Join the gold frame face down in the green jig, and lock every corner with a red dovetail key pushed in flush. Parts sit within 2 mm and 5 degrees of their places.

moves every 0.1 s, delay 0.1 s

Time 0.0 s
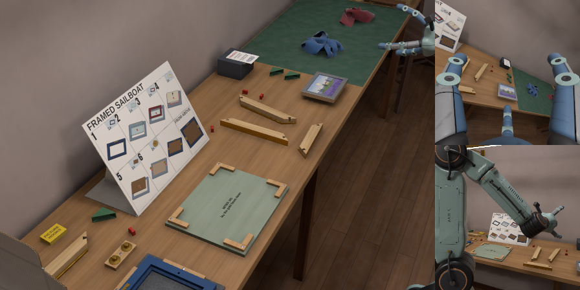C536 R628657602423517561562495579142t500418647i571541647m429541647e673589499

hold
B503501499
B512505495
B523510490
B534514485
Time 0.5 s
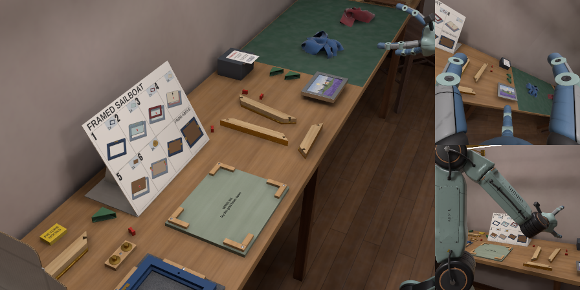C536 R625657602424517562563496578142t500418647i571541647m429541647e668589498

B544518482
B551521479
B557523477
B560523475
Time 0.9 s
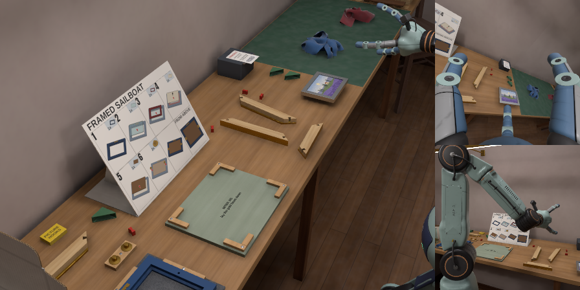C536 R611657604427517566567496574142t500418647i571541647m429541647e652589498

B560523475
B557522476
B553521478
B544518481
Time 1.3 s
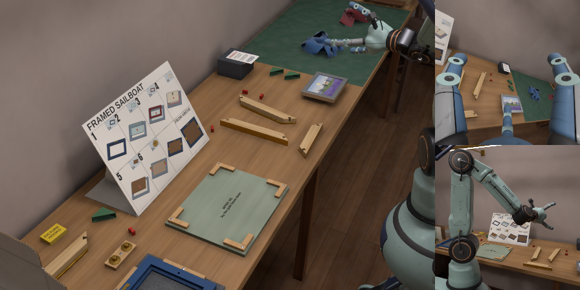C536 R590657608432517572572495569142t500418647i571541647m429541647e624589499

B537515484
B526511489
B515506494
hold
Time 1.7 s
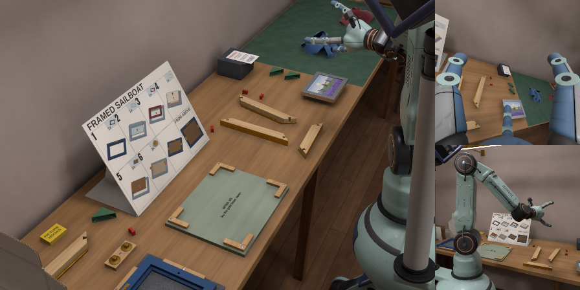C536 R579658610435517574575495566142t500418647i571541647m429541647e606589500

hold
hold
hold
hold
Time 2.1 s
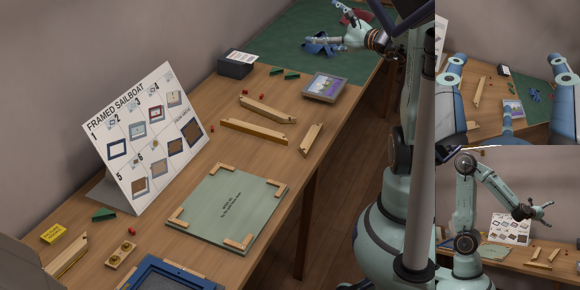C536 R580657610435517574575495566142t500418647i571541647m429541647e605589500

hold
hold
R497500501501498498500t500503500i497498500m503498500
R493500503502496496500t500512500i490494500m510494500
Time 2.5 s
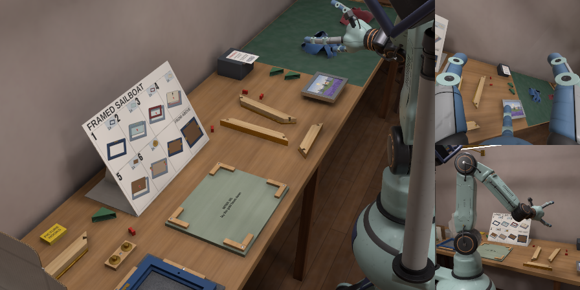C536 R579657610435517574575495566142t500418647i571541647m429541647e605589500

R487500506502492492500i490494500m510494500
R481500508503488487500t500510499i491495499m509495499
R477500509504485483500t500507499i491495499m509495499
R476501509504484480500t500506500i490495500m510495500
